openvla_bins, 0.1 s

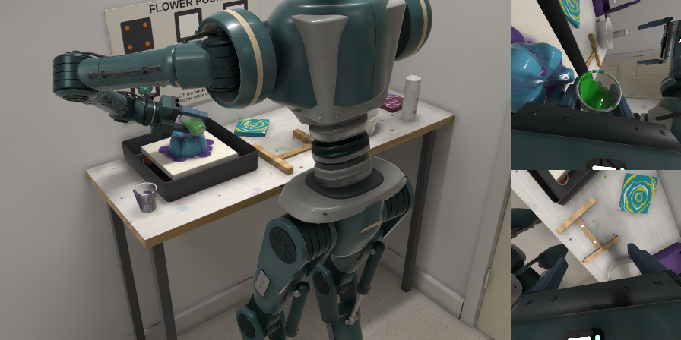R 107 -257 1486, -6 87 49, -19 -49 85, 110. L -152 -128 1443, 90 14 42, 42 -60 -68, 50. Base. Camera 758, -3 -86 -51

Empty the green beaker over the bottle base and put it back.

128 128 128 128 128 128 255 128 128 128 123 130 124 111 128 128 128
